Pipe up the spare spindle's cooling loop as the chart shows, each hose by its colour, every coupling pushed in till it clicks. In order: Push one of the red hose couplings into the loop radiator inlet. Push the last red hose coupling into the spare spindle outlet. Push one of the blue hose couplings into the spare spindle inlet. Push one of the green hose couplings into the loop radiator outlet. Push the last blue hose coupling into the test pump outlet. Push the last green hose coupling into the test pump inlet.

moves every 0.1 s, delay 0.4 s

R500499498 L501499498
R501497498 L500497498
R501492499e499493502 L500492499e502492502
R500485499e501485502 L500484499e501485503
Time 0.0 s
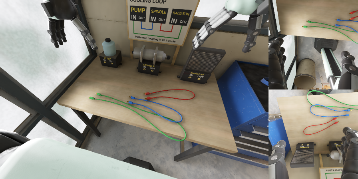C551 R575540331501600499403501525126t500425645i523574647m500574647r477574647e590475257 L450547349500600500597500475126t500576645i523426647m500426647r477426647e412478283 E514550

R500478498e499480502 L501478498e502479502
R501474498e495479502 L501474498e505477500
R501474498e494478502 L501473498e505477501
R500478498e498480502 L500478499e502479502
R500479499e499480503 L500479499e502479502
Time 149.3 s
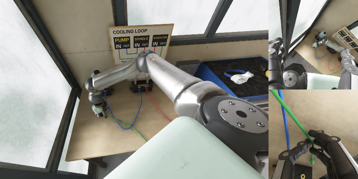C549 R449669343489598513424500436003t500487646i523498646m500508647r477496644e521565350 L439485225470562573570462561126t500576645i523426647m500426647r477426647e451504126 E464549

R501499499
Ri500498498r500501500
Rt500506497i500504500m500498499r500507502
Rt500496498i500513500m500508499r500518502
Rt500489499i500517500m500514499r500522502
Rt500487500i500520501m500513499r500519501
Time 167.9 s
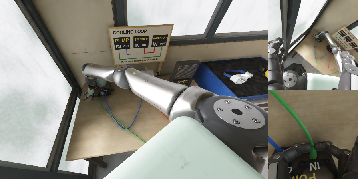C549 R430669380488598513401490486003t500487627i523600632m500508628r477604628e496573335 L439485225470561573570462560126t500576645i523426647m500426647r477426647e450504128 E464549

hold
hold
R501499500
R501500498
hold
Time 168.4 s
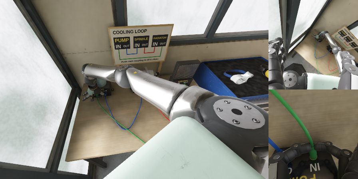C549 R430670379489598513401490486003t500487626i523601630m500508627r477604628e498573335 L439485225470562573570462561126t500576645i523426647m500426647r477426647e450504127 E464549

hold
hold
hold
Rt500497502i500501499m500501501r500499501
R501500499t500493503m500511504
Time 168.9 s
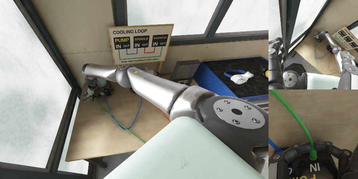C549 R430670378488598513401490486003t500487627i523601630m500508627r477604628e499573335 L439485225470562573570462561126t500576645i523426647m500426647r477426647e451504126 E464549

Rt500488503m500517504
R502499498t500485502m500519502
R506493493t500487500
R510486486t500490500m500509500
R515479479m500505500
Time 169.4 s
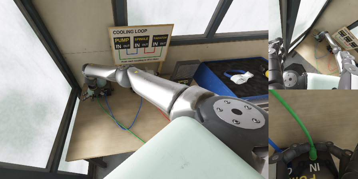C549 R430670378488598513401490486017t500482629i523602629m500516631r477603629e499573335 L439485225470562573570462561126t500576645i523426647m500426647r477426647e451504126 E464549

R518473473
R520469470t500498500e532487519
R520468469499500500500e525479516
R518471471e517474512
R515476475e513471509
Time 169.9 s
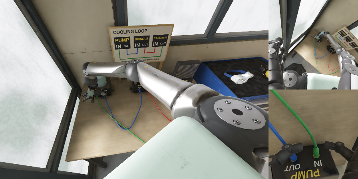C549 R436661369488598514401490486045t500468629i523602629m500531631r477603629e513570345 L439485224470562573570462561126t500576645i523426647m500426647r477426647e451504126 E464549

R512482481e506477505
R509486487e505480503
R505493493e501489501
Re499497500
hold
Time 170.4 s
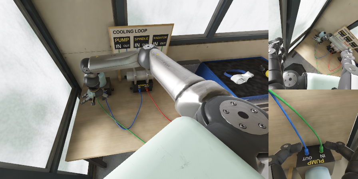C549 R444647356488598514401490486047t500467629i523602629m500531631r477603629e523558351 L439485225470562573570462561126t500576645i523426647m500426647r477426647e451504126 E464549

hold
R496502506m500499500
R490505513t500504500m500496500
R484509520504499500500t500507500m500492500
R480512524508498500500t500507500m500490500
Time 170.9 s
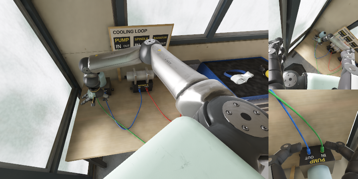C549 R445646354489598513401490486047t500467629i523602629m500531631r477603629e524554352 L439485225470562573570462561126t500576645i523426647m500426647r477426647e451504126 E464549

R479517528511497501500m500494500
R479520530513496501500t500504500m500495500
R485522527513497501500
R490520522510498502500t500503500
R496517516506498502500t500503500
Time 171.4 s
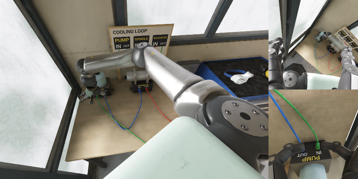C549 R436652366488597522402492483031t500473629i523602629m500522631r477603629e514558348 L439485225470562573570462561126t500576645i523426647m500426647r477426647e451504126 E464549

R499513511t500499499m500499499
R501508505t500501499i500499501m500496498r500499501
R501502501500500500500i500500499m500500499
R501499500i500500499m500499500
Rt500502500i500501499m500502501
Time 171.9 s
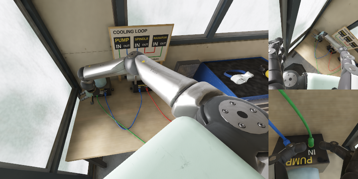C549 R431662377485593535403493478025t500477629i523602629m500520631r477603629e508564344 L439485225470562573570462561126t500576645i523426647m500426647r477426647e451504126 E464549

R501500500i500501500
R501504501
R501509502
R501511503
R501509503e494504496
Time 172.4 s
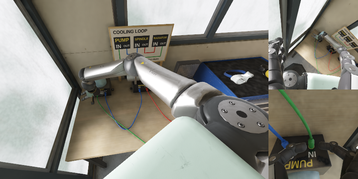C549 R431663378486593535403493477024t500478629i523603628m500519630r477602630e508565343 L439485225470562573570462561126t500576645i523426647m500426647r477426647e451504126 E464549

R501505502
R501500500501501501500
R501499499
R501499500500500500500
hold
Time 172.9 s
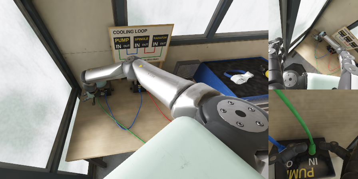C549 R430668379486593535403493478024t500478629i523602629m500520631r477602630e506567342 L439485225470562573570462561126t500576645i523426647m500426647r477426647e451504126 E464549

R501499499
Rt500502500m500498500
Rt500505500m500495500
hold
Rt500504500m500495500
R501499500t500503500m500495500
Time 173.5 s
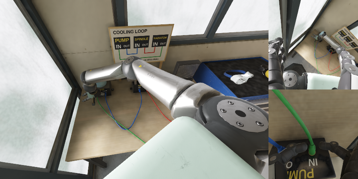C549 R430668379486593535403493478023t500479629i523602629m500519631r477602630e506567342 L439485225470562573570462561126t500576645i523426647m500426647r477426647e451504126 E464549

Rt500498500m500495500
Rm500495500
Rm500495500
Rm500495500
Rm500498500
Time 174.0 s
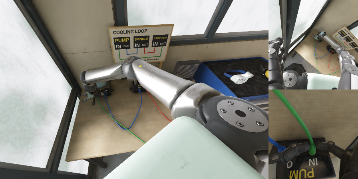C549 R430668379486593535403493478011t500483629i523602629m500512631r477602630e506567342 L439485225470562573570462561126t500576645i523426647m500426647r477426647e451504126 E464549

Rt500506497i500499501m500493495r500499501
Rt500510495i500495504m500488491r500495504
Rt500508497i500492506m500491494r500492507
Rt500509496m500489493
Ri500494505r500494505
